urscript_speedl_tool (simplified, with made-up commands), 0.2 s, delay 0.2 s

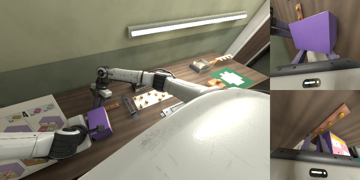R -241 525 274, -30 85 -42, 81 0 -59, 32. L -249 505 173, -22 85 47, 36 52 -77, 70. Base. Camera 553, 0 76 65, 100 0 0

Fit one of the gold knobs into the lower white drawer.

right: speedl(in_tool([-0.004, 0.000, -0.007, 0.00, 0.00, 0.00]), a=5)
right: rq_move(255)
left: speedl(in_tool([0.000, 0.000, 0.000, 0.00, 0.00, 0.00]), a=5)
left: rq_move(116)
set_base([0.000, 0.000, 0.00])
